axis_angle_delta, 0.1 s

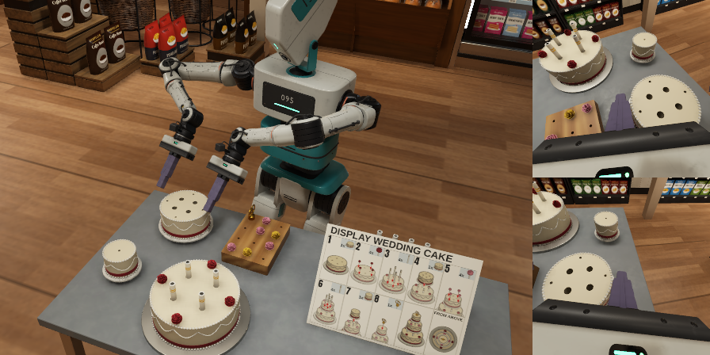R 477 -293 940, 70 0 -72, -3 -100 -3, 0. L 482 -79 940, 69 -4 -72, -2 -100 2, 0. Base. Camera 1443 743 1979, -69 -43 -59, -55 83 4

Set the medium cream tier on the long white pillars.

right position: 0.1 -0.1 -1.3; rotation: -0.72 0.46 0.52 0.4
left position: 0.1 0.0 -1.3; rotation: 0.94 0.12 0.32 0.1
base: 0.0 0.0 0.0
